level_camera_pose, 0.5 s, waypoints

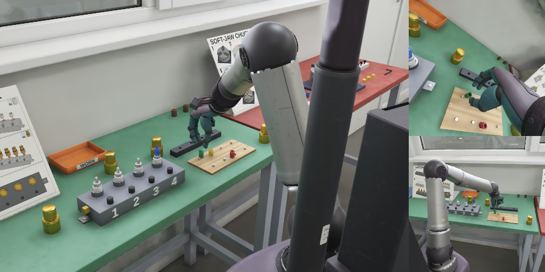R 4 580 1134, 0 100 0, -60 0 80, 26, tips 15 26 125, 24 68 126, 7 68 126, -10 40 66, -21 39 59. Base. Camera 644, 1 44 90, 100 -2 0
R501645534500600500440500580026t500500500i500500500m500500500r500500500l500500500 B500500500

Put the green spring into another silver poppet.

R501653534500600500440500580026m500501500l501500499
